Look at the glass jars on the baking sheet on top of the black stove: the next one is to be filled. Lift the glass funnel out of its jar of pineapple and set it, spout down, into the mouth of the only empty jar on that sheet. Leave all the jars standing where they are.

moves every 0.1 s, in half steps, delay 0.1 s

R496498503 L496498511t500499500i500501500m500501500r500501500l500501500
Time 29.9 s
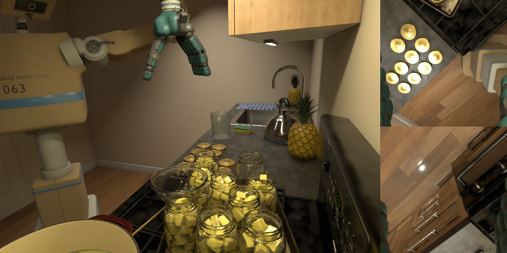C515 R350562316500600500594500535156t500404681i543593684m514593684r486593684l457593684e312524385 L490506448501600501407501464156t500597680i543407683m514407683r486407683l457407683e489465528

L500502498496500499500t500498501
L505510481489500496500t500494503i500502501m500502501r500502501l500502501
L509518462485498495500t500497500i500502500m500502500r500502500l500502500
L513524445481496493500t500493503i500503501m500503501r500503501l500503501
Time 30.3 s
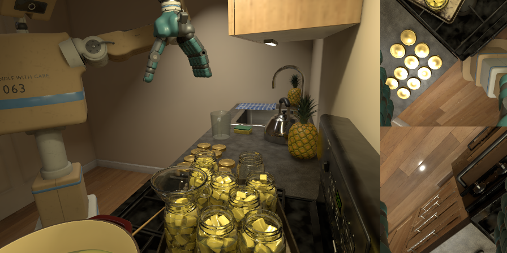C515 R350562316500600500594500535156t500404681i543593684m514593684r486593684l457593684e312524385 L491508445502600496407501464156t500594682i543408684m514408684r486408684l457408684e490467527

L512530429479496494500t500500499i500502500m500502500r500502500l500502500
R496496503 L512534419476494492500t500499498i500504499m500504499r500504499l500504499
L509538411476494492500
L506538410478492492500t500498498i500504499m500504499r500504499l500504499
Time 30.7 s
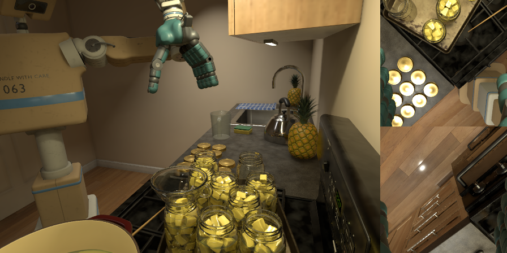C515 R350562316500600500594500535156t500404681i543593684m514593684r486593684l457593684e312524385 L495515428507598481408499461153t500591682i543412684m514412684r486412684l457412684e494485517

L502538408480492491500t500497499i500505500m500505500r500505500l500505500
L499536405480492491500t500496499
L495538405483492493500t500497501i500502501m500502501r500502501l500502501
L492538406487492494500t500492502i500504501m500504501r500504501l500504501
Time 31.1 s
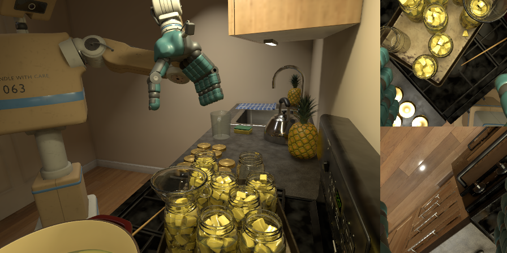C515 R350562316500600500594500535156t500404681i543593684m514593684r486593684l457593684e312524385 L496524407513594468410497456144t500587680i543417683m514417683r486417683l457417683e491507499

L487538405489492494500t500498500i500501500m500501500r500501500l500501500
L483536405491492494500t500495501i500502500m500502500r500502500l500502500
L477534407493492493500t500492501i500503500m500503500r500503500l500503500
L474532409495494493500t500502499i500498500m500498500r500498500l500498500
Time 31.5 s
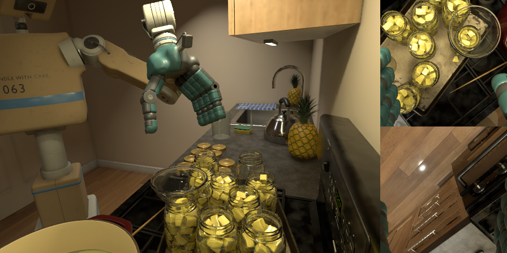C515 R350562316500600500594500535156t500404681i543593684m514593684r486593684l457593684e312525385 L494532386517591462413496451137t500583681i543420684m514420684r486420684l457420684e481523478

L473530417495496493500
L473524428497498492500
L476518445497498492500
L481512459
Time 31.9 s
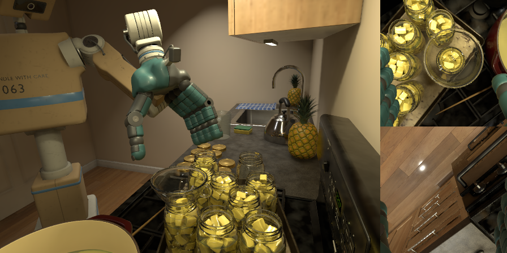C515 R350562316500600500594500535156t500404681i543593684m514593684r486593684l457593684e312525385 L489539368522590461414499449141t500584681i543417684m514417684r486417684l457417684e467531461

L488506476
L492500491500500498500
hold
hold
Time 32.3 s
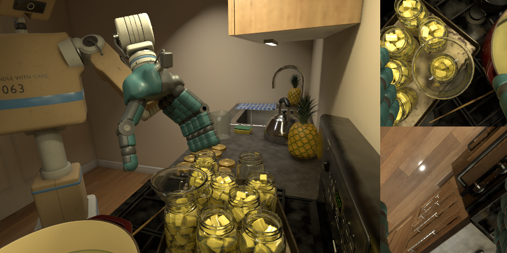C515 R350562316500600500594500535156t500404681i543593684m514593684r486593684l457593684e312525385 L487541363524589461414500449142t500585681i543417684m514417684r486417684l457417684e461532455

hold
hold
hold
L497492505
hold
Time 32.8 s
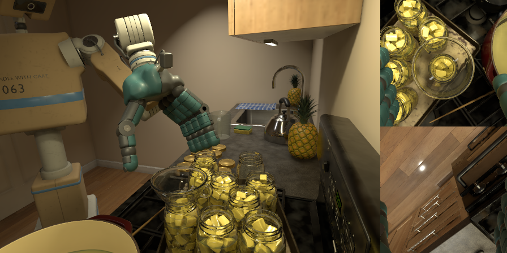C515 R350562316500600500594500535156t500404681i543593684m514593684r486593684l457593684e312525385 L487541363524589461414500449142t500585681i543417684m514417684r486417684l457417684e461533455

L497492505
hold
L496496503
hold
L501506494
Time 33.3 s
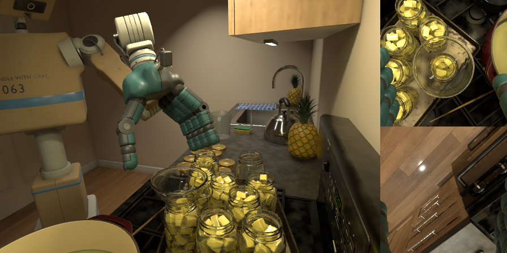C515 R350562316500600500594500535156t500404681i543593684m514593684r486593684l457593684e312525385 L487540364524589461414500449142t500585681i543417684m514417684r486417684l457417684e461532455

L505516485502500502500t500499500
L508528476507500503500i500499500m500499500r500499500l500499500
L510536474507498505500t500493502i500502501m500502501r500502501l500502501
L506538479507498503500t500497500i500503500m500503500r500503500l500503500
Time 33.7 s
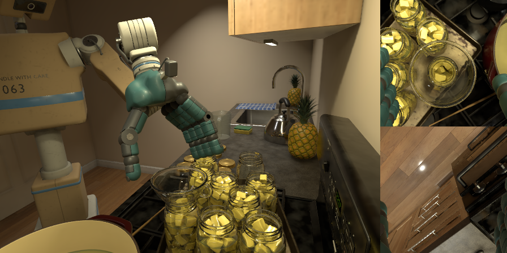C515 R350562316500600500594500535156t500404681i543593684m514593684r486593684l457593684e312525385 L489545360522591464414500449141t500584681i543417684m514417684r486417684l457417684e460532453

L504538487504500501500t500496499
L501532494i500503499m500503499r500503499l500503499
L502524500500500500500t500498499i500503499m500503499r500503499l500503499
L498510502i500504500m500504500r500504500l500504500
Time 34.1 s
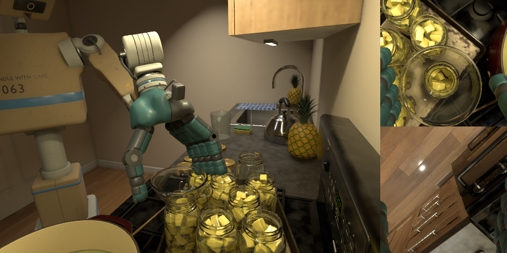C515 R350562316500600500594500535156t500404681i543593684m514593684r486593684l457593684e312525385 L490553356520592467414500449133t500579680i543421684m514421684r486421684l457421684e457531451

L496502503t500496501i500501500m500501500r500501500l500501500
Lt500492502i500502501m500502501r500502501l500502501
Lt500498500i500503500m500503500r500503500l500503500
Lt500495500i500509500m500509500r500509500l500509500
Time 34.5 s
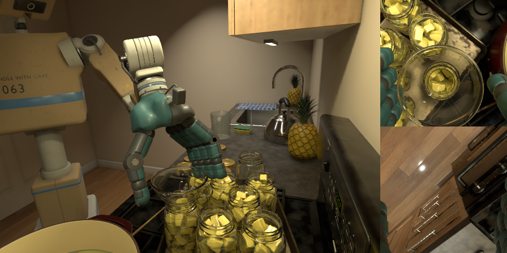C515 R350562316500600500594500535156t500404681i543593684m514593684r486593684l457593684e312525385 L490555356520592466414500449126t500575681i543423684m514423684r486423684l457423684e457532451

Lt500491499i500510499m500510499r500510499l500510499
Lt500490500i500511500m500511500r500511500l500511500
Lt500501500i500499500m500499500r500499500l500499500
Lt500496501i500499501m500499501r500499501l500499501
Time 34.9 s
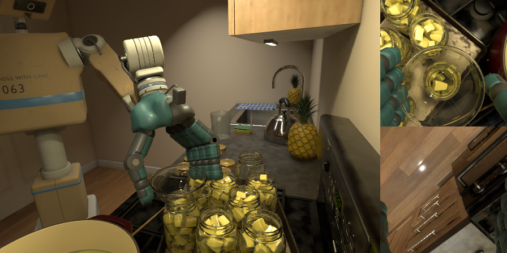C515 R350562316500600500594500535156t500404681i543593684m514593684r486593684l457593684e312525385 L491555356520592467414500448108t500568681i543434684m514434684r486434684l457434684e457532451

Lt500487501i500503501m500503501r500503501l500503501
Lt500473499i500512500m500512500r500512500l500512500
Lt500475499
Lt500477498i500513500m500514500r500513500l500513500
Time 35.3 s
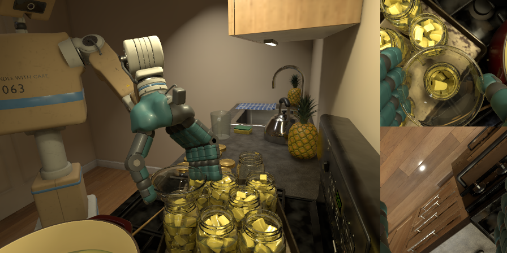C515 R350562316500600500594500535156t500404681i543593684m514593684r486593684l457593684e312525385 L490555356520592467414500449101t500562681i543435684m514435684r486435684l457435684e457532451

Lt500479498i500512500m500512500l500512500
Lt500482499i500510500m500511500r500511500l500510500
Lt500485499i500509500m500509500r500509500l500509500
Lt500487500i500507500m500508500r500507500l500507500
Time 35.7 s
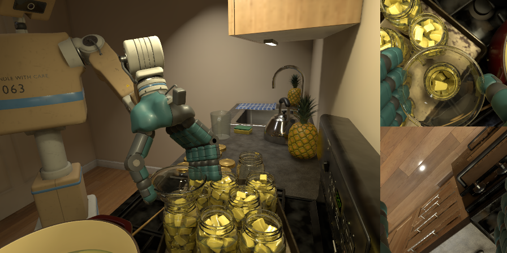C515 R350562316500600500594500535156t500404681i543593684m514593684r486593684l457593684e312525385 L490555356520592467414500449101t500563681i543436684m514436684r486436684l457436684e457532451

Lt500489500i500506500m500506500r500506500l500506500
Lt500490500i500505500m500505500r500505500l500505500
Lt500491500r500504500
Lt500492500i500504500m500504500l500504500
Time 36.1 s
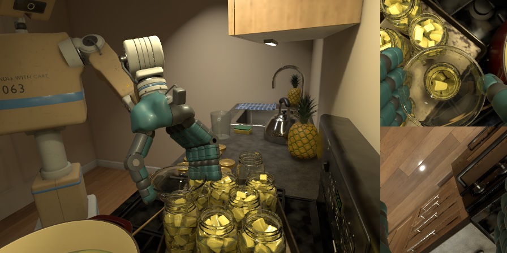C515 R350562316500600500594500535156t500404681i543593684m514593684r486593684l457593684e312525385 L490555356520592466414500449102t500564680i543436683m514436683r486436683l457436683e457532451

L496494503t500493500r500503500
hold
hold
L496484503m500503500
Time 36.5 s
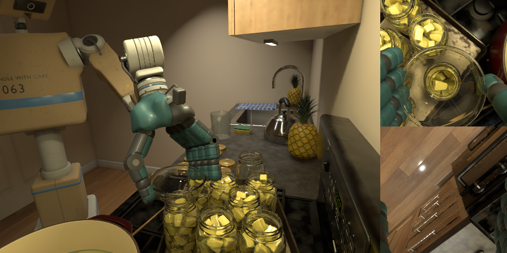C515 R350562316500600500594500535156t500404681i543593684m514593684r486593684l457593684e312525385 L490555356520592467414500449103t500564680i543436683m514436683r486436683l457436683e457532451

L496472503
L498460502
L499452504500498500500t500494500l500503500
L504446510500494500500i500503500r500502500
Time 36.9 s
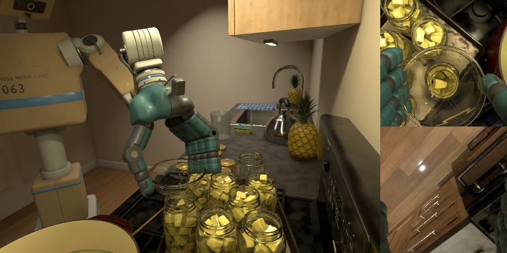C515 R350562316500600500594500535156t500404681i543593684m514593684r486593684l457593684e312525385 L490550356520592466414500448103t500564680i543436683m514436683r486436683l457436683e458530450

L514448520500488500500
L532464541500480500500
L551478558500474500500
L562492572500470500500
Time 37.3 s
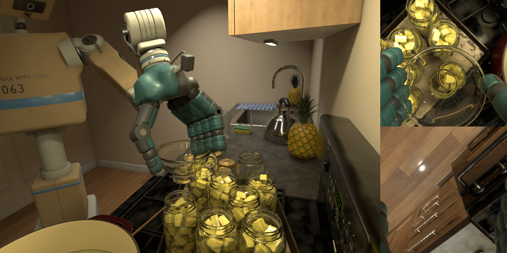C515 R350562316500600500594500535156t500404681i543593684m514593684r486593684l457593684e312525385 L496541362524592469421500439103t500565680i543436683m514436683r486436683l457436683e462526450

L567494578500468500500
L567496578500466500500
L566496576500466500500
L566498576500470500500t500494501
